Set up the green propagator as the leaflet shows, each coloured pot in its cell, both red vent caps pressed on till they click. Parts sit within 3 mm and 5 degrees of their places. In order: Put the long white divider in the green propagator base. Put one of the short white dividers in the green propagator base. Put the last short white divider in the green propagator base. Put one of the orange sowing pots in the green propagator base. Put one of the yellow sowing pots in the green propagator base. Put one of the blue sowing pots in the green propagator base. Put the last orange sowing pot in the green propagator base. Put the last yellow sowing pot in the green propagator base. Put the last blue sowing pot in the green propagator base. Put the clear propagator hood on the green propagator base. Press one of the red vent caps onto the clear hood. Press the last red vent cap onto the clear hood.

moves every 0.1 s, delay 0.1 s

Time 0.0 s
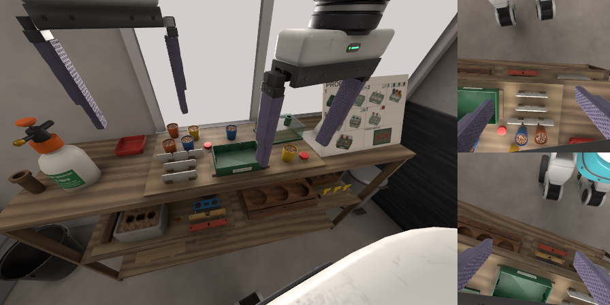C541 R530547304500600500408500461128e601485283 L461535315500600500408500460128e425482250

hold
B505500496
B516500485
B532499471
L500502503 B545498459
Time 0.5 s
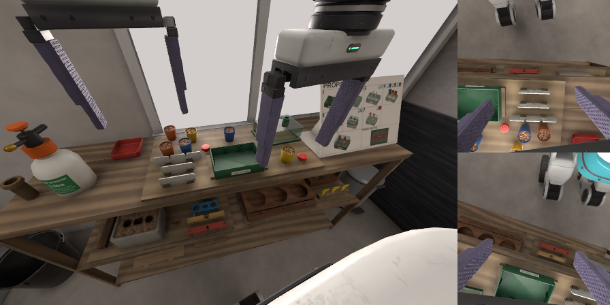C541 R530547304500600500408500461128e601485283 L461535315500600501408500460128e425482248

B553498452
R501500501 B555498451
B551498454
B542498462
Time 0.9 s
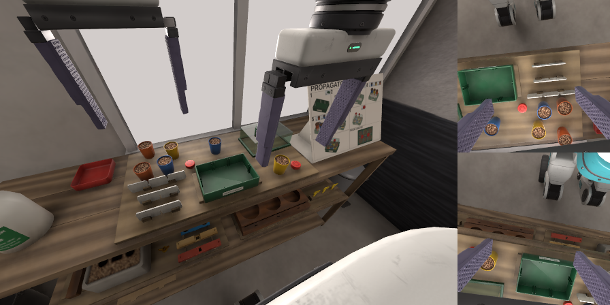C541 R530547304500600500408500461128e602485281 L462536315500600500408500460128e426482246

L501499499 B529499473
R500500498 B513500487
hold
hold
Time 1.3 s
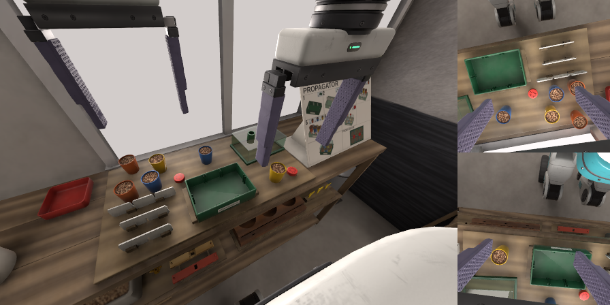C541 R530547304500600500408500461128e602485282 L462536315500600500408500460128e426482250

hold
L499501501
hold
hold
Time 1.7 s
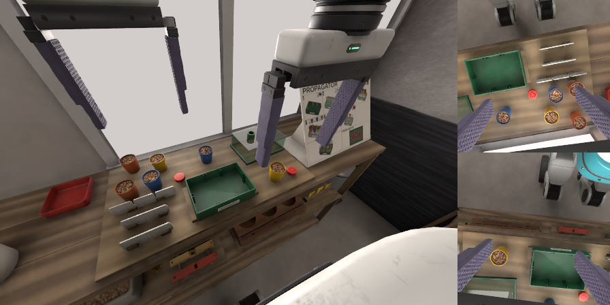C541 R530547304500600500408500461128e602485283 L461536315500600500408500460128e425482250

hold
R500500500500500500460 L484500499500493500500
R500500500500500500460 L466499497500485500460
R499500500500500500460 L453498496500480500460
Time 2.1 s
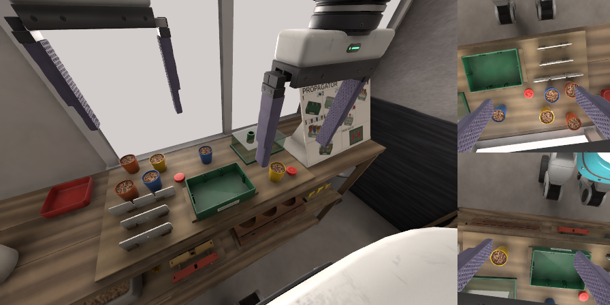C541 R530547304500600500408500461128e601485283 L457535314500600500411500454128e423482249

L448498496500478500460e477499484
L446499495500477500500e478499483
R500500500500500500460 L445498495500476500500e479501485
R500500500500500500460 L444498495500476501463e481503487
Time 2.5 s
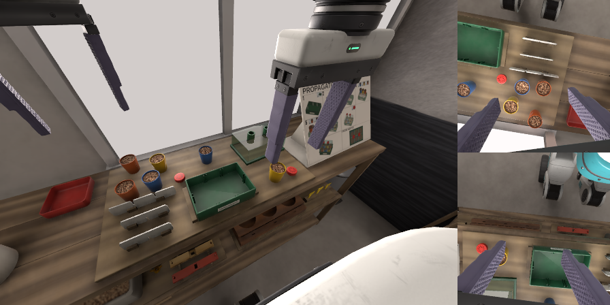C541 R530547304500600500408500461078e601485283 L434535312501600500432501427096e413481242

R500500500500500500460 L445498496500476501500e484504489
R500500500500500500474 L446499495500476500500e486504492
L445498495500477500500e487505494
L445498496500477501500e487507497
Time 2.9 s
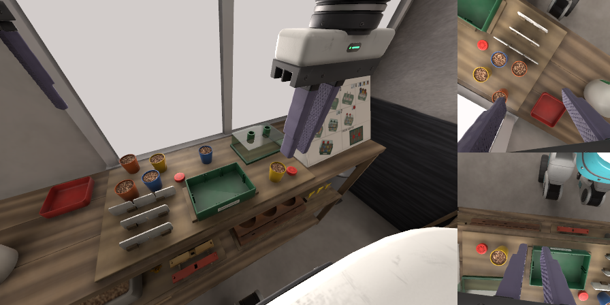C541 R530547304500600500408500461022e602485283 L410534310501600500463501407077e405483237

L447500496499477501500e486512501
L454504496499480501500e487513502
L465506497500485501500
L481504498500492501500
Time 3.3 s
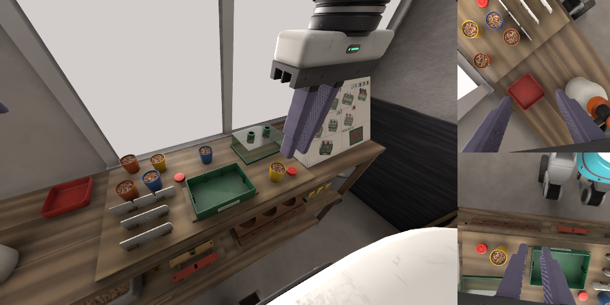C541 R530548304500600500408500461022e602485283 L388535308501600500494500400070e399488237

hold
R501500500
hold
hold
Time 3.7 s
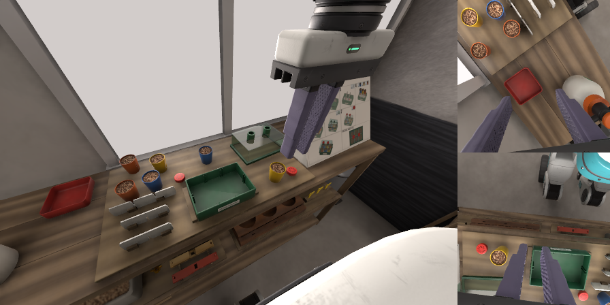C541 R530547304500600500408500461022e602485283 L385536308500600500498500400070e398489237

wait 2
R501499501500501500500
R503498503500504501500
R506497505501507502500
R510497507501509503500e511506492
R512496509501511504500e514508491
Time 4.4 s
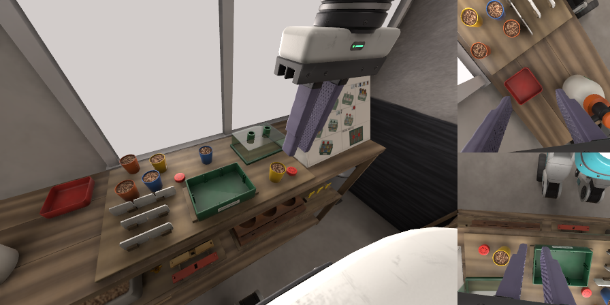C541 R531547305498600501406499466022e604486282 L385535308500600500498500400070e398489237

R514495510501514505500e516510491
R516496511500516506500e518513490
R518497512499517507500e519516489 L499500500
R519497512499519507500e520519490
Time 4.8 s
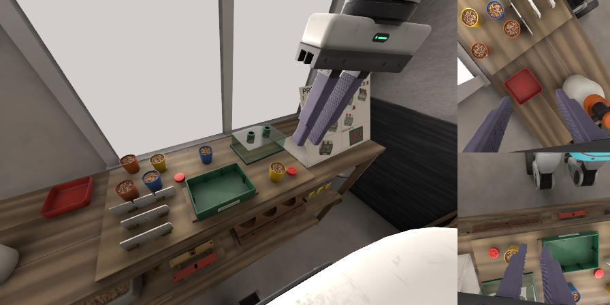C541 R537545310491600502401491486022e611491278 L385535308500600500498500400070e398489237

R519499511498520508500e520522491
R519501511497520509500e521526492
R518504511495520510500e520530494
R516506510494520510500e518532496
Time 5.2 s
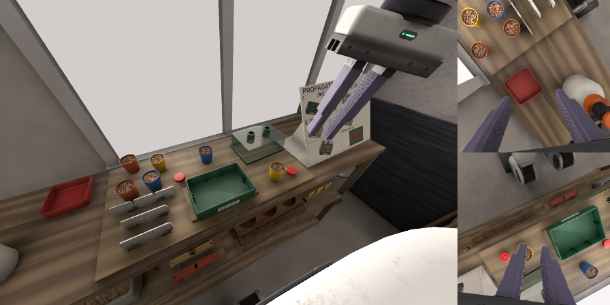C541 R545544315478598503404478516022e620501274 L385535308500600500498500400070e398489237

R512509509493520510500e515535500
R507511508491518510500e512536504
R503514508490516510500e508537508
R498515508489515509500e505537511
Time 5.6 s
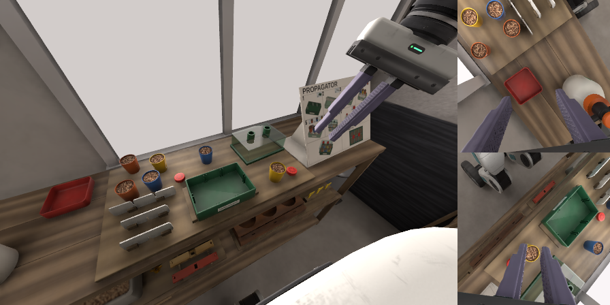C541 R551548319463593501418466546022e627517274 L385535308500600500498500400070e398489237

R491516507488513508500e500535517
R485516505487511507500e496534522
R480515504487509505500e491533525
R476514503488506503500e486527529 Le500499500
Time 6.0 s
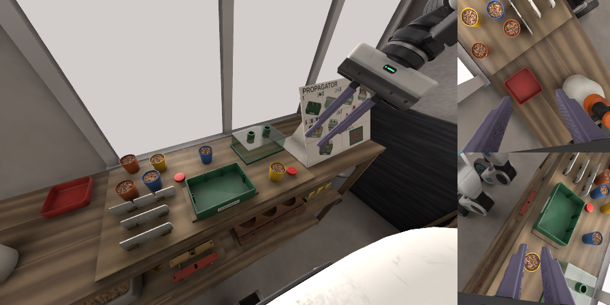C541 R547555322450587493434467567022e628533281 L385535308500600500498500400070e398489237

R471512502489505501500e482520532
R467509501490504498500e477515535
R467509499491503496500e473509535
R468507497493502494500e473502532
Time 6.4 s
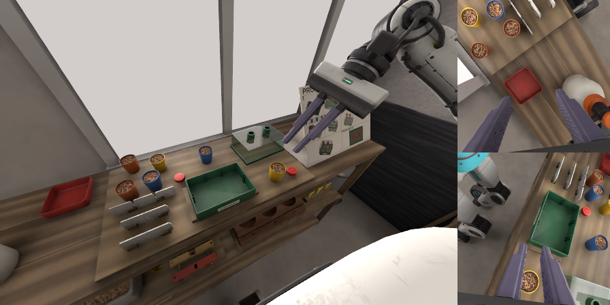C541 R535560323448584482440479577022e620543295 L385536308500600500498500400070e398489237

R469505496495502492500e471495531
R470504496497502490500e472490528
R473504496499502489500e472486525
R477503496501502488500e472482521 Le500499501
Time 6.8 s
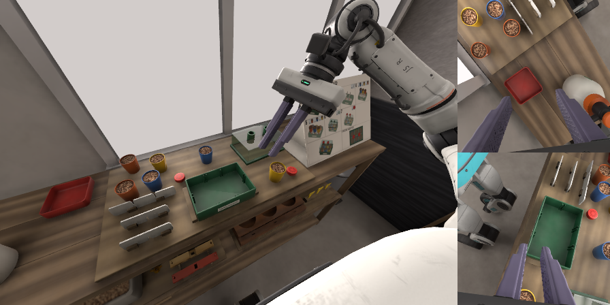C541 R521563321459588476441494580022e607542309 L385535308500600500498500400070e398489237

R480502497502503488500e472479518
R483501499504504488500e475477514
R486500500505504488500e477477511
R489500501506505489500e478477508
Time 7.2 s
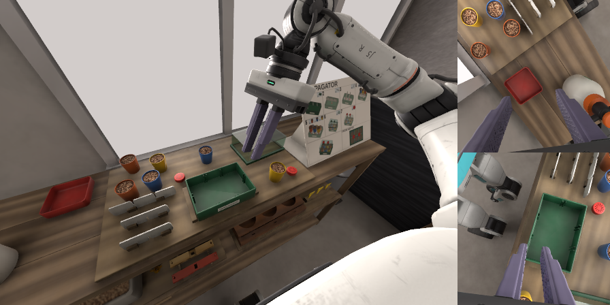C541 R512564320475595480444502583022e594533317 L385535308500600500498500400070e398489237

R492500502506505490500e481478505
R494499502506505491500e483479503
R496498503507504492500e485481502
R497498504506504493500e487483501
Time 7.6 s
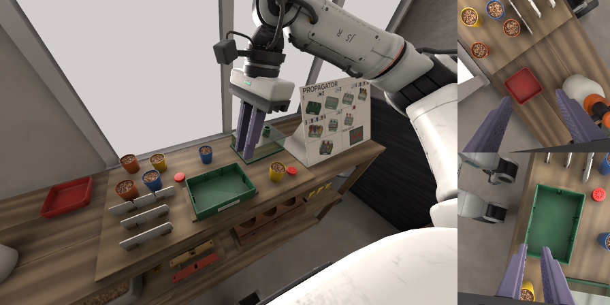C541 R508563321490599490451504587022e585523320 L385535308500600500498500400070e398489237

R498499503505503494500e490486500
R499499503504503496500
R500499502503502497500
hold
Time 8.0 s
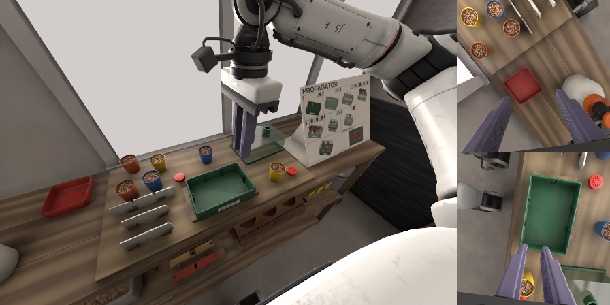C541 R507563322499600499456501590022e580517320 L385535308500600500498500400070e398489237

hold
R497500500
R485505498e488496502
R471511496
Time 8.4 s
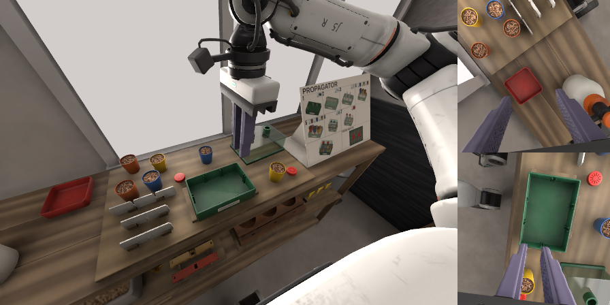C541 R507563323500600500456500590022e579516320 L385535308500600500498500400070e398489237

R459514495
R453517495
R450518494
R450518494
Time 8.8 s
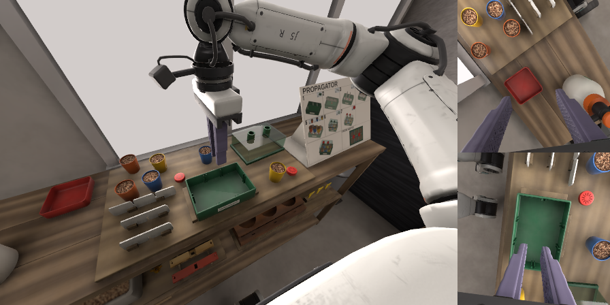C541 R491569321501600500456501590022e564516323 L385535308500600500498500400070e398489237

R449518494
R449518494
R450518494
R450518494
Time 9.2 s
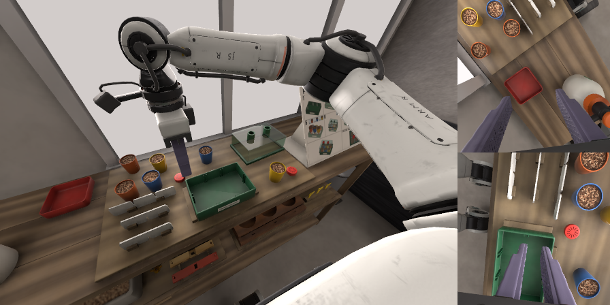C541 R468577318501600499456501590022e542518323 L385535308500600500498500400070e398489237

R449518495
R451518495
R459518496
R470517497
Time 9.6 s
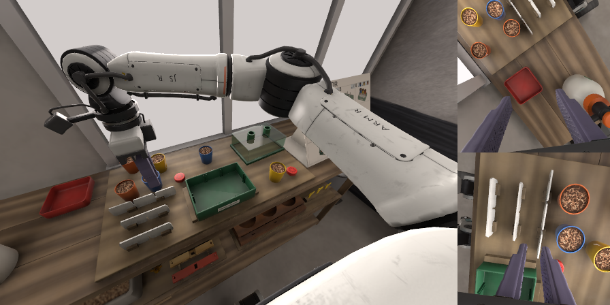C541 R447584315501600499456501590022e521522316 L385535308500600500498500400070e398489237

R483510499501500502500
hold
hold
hold
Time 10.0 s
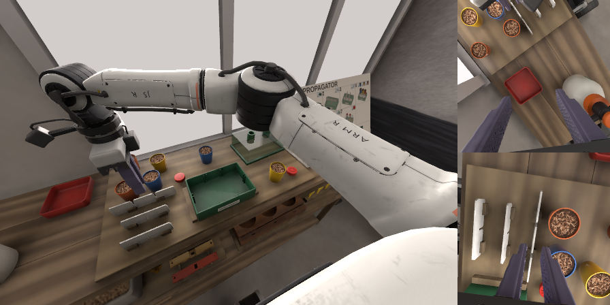C541 R438589314500600500456500590022e514525312 L385535308500600500498500400070e398489237

R501511500
R502522501
R502526501
R501524501
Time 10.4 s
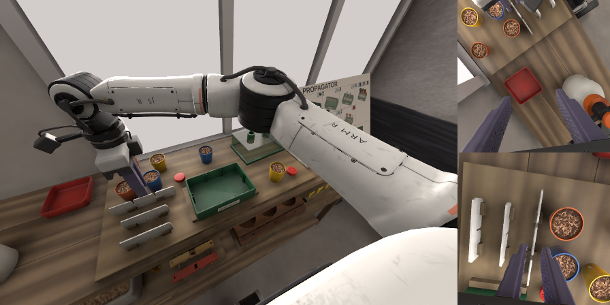C541 R439594315500600500456500590022e514528313 L385535308500600500498500400070e398489237

R501522500
R501518500
R500510500
hold
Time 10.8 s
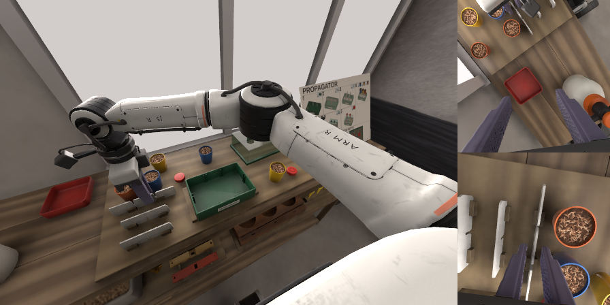C541 R439603315500600500456500590022e515532314 L385535308500600500498500400070e398489237

hold
R500500500
R500500500500500500478
hold
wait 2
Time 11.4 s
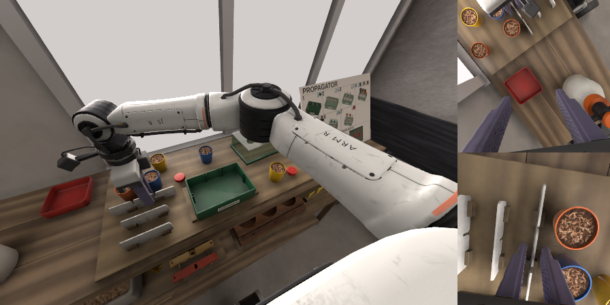C541 R439604315499600500456500590021e515533314 L385535308500600500498500400070e398489237

hold
hold
hold
hold
R500485500
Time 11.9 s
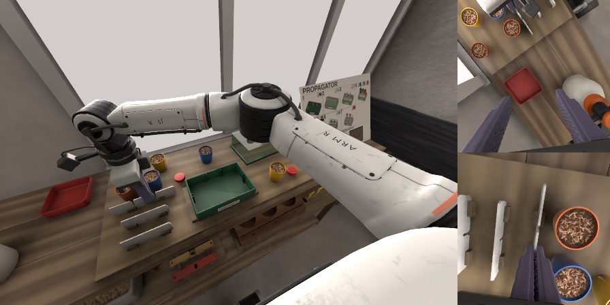C541 R439604315499600500456500590002e515533314 L385535308500600500498500400070e398489237

R502470501
R510461502
R522462504e520476508
R535475506
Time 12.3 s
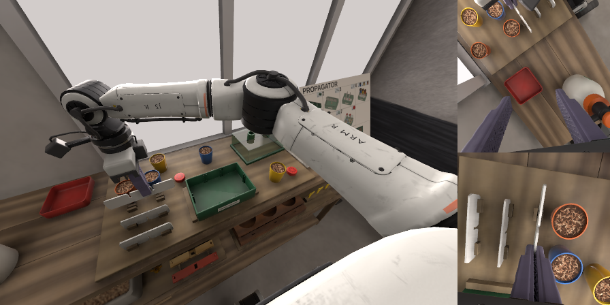C541 R441593315499600500456499590002e517527315 L385535308500600500498500400070e398489237

R546490508
R551498509
R552500510
R552501510
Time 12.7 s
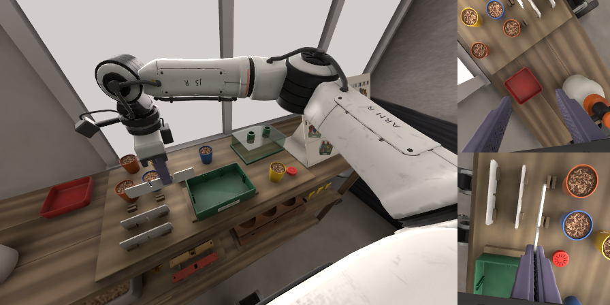C541 R459587318498600501456499590002e535522322 L385535308500600500498500400070e398489237

R552501509
R551501509
R549502509
R540508508
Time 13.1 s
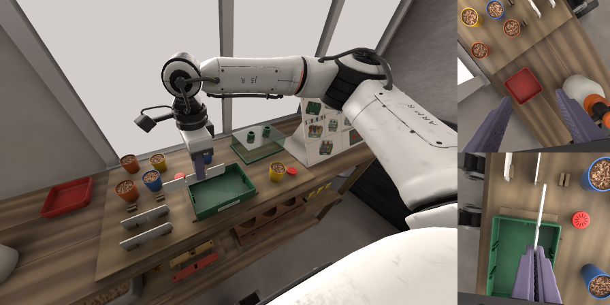C541 R482587322498600500456499590002e558523325 L385535308500600500498500400070e398489237

R529513505e525503497
R515510502e512501498
R504503501500501499500 L500500500
hold
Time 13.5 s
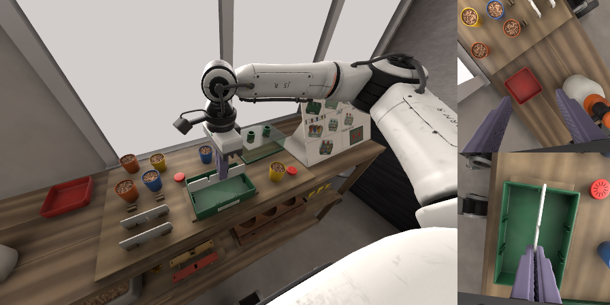C541 R495590325499600500456500590002e570525324 L385535308500600500498500400070e398489237

hold
R500505500500499500500
R500511499
R500514499
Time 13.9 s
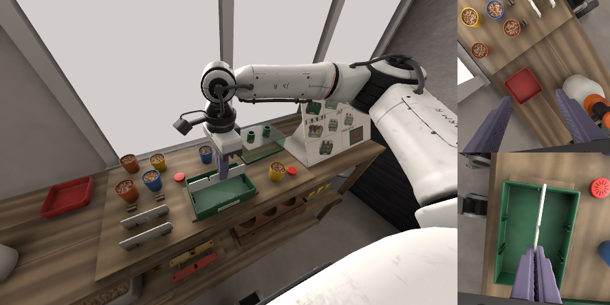C541 R495591325500600500457500590002e570525324 L385535308500600500498500400070e398489237

R500513500
R499515500
R499518500
R500516500
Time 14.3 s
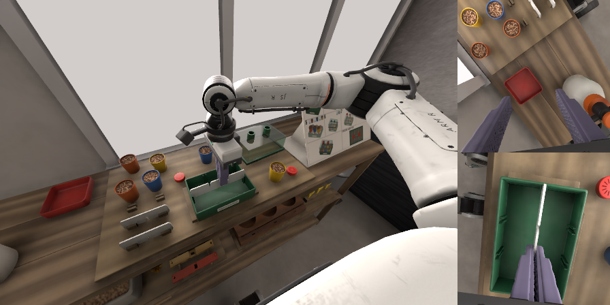C541 R495597325500600500456500590002e570528325 L385535308500600500498500400070e398489237

R500511500500500500520
R500505500
hold
R500500500
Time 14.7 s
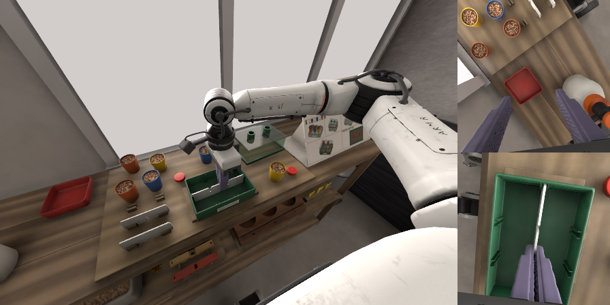C541 R495602325500600500456500590002e570530325 L385535308500600500498500400070e398489237

hold
hold
hold
hold
R500485500
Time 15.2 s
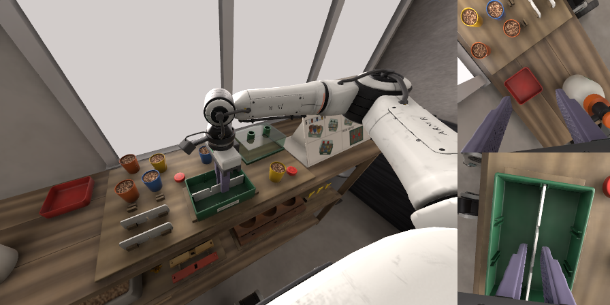C541 R495602325500600500456500590022e570530325 L385535308500600500498500400070e398489237

R497471498
R482470492
R467478485
R457489481
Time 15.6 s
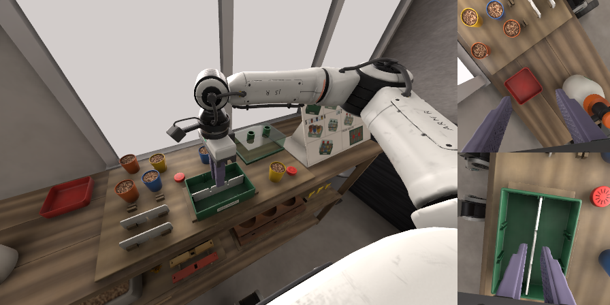C541 R489592322500600500456500590022e567526325 L385535308500600500498500400070e398489237

R453497479e451492498
R452500477
R452500478
R452500478
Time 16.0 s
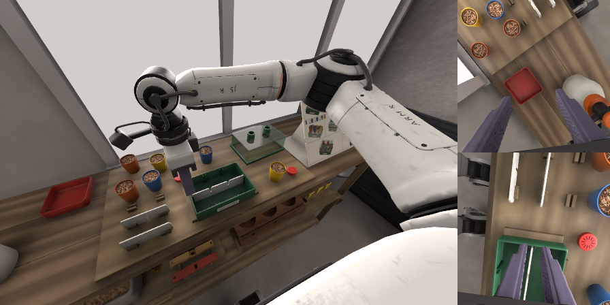C541 R469590313501600500456500590022e546523324 L385535308500600500498500400070e398489237

R452500478
R452500478
R454501479
R461504482
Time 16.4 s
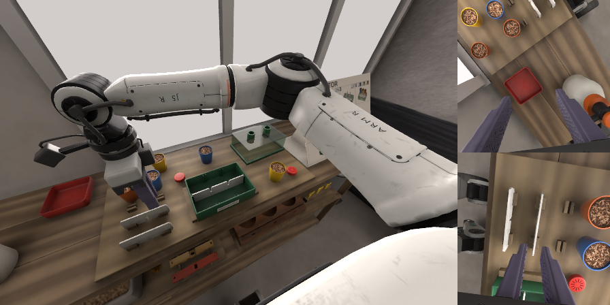C541 R448590303501600500456501590022e524523318 L385535308500600500498500400070e398489237

R470507487
R483506493
hold
hold
